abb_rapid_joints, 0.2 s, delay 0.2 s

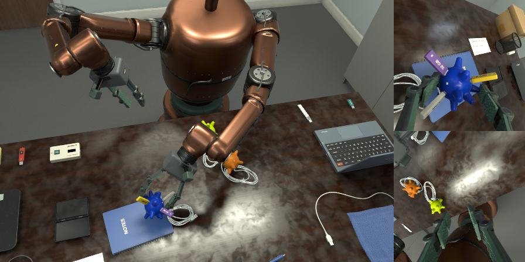R joints -32 122 61 79 -42 104 -144, 508 -368 307, -9 37 -92, -35 -88 -32, 40. L joints 109 3 -71 27 -77 48 18, 775 -353 108, 32 -62 -71, -48 -76 45, 81. Torso joints 182. Camera 1291 -393 1121, -60 19 -78, 24 97 5
T_ROB_R: MoveAbsJ [-31.5,121.9,61.2,79.3,-42.0,104.2,-143.6], vmax, fine, tool0;
T_ROB_R: g_MoveTo 39.9;
T_ROB_L: MoveAbsJ [109.2,2.8,-70.8,27.5,-77.0,48.4,18.3], vmax, fine, tool0;
T_ROB_L: g_MoveTo 80.8;
Set_torso [182.0];

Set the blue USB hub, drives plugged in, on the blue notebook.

T_ROB_L: MoveAbsJ [107.2,-0.8,-72.0,25.8,-78.0,45.2,18.8], vmax, fine, tool0;
T_ROB_L: g_MoveTo 71.6;
